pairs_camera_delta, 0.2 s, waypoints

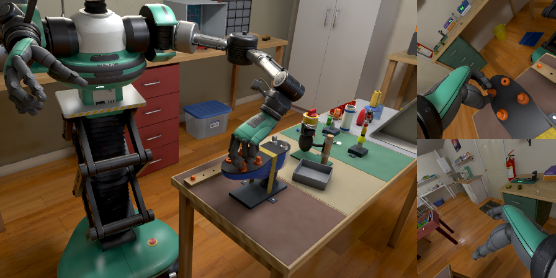R -264 -89 582, 78 63 5, -26 38 -89, 96, tips 15 -12 123, 21 106 124, 4 106 125, -13 107 122, -28 104 102. L 91 57 853, -5 88 47, 85 -21 48, 14, tips 15 -32 124, 23 -59 124, 7 -62 125, -10 -43 56, -22 -42 51. Base. Camera 614, 5 -88 -46

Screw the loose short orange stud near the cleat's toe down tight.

R: position x=+0 y=-1 z=+0 | L: position x=+0 y=-1 z=+1 rotation rx=+1.3 ry=-23.0 rz=-12.1 grip=+6 thumb thumb_x=+0 thumb_y=+3 thumb_z=+0 index index_x=+0 index_y=-5 index_z=+1 middle middle_x=+0 middle_y=-2 middle_z=+0 ring ring_x=+0 ring_y=+1 ring_z=+5 little little_x=+0 little_y=+1 little_z=+4 | base forward=+0 left=+0 turn_left=+0.0
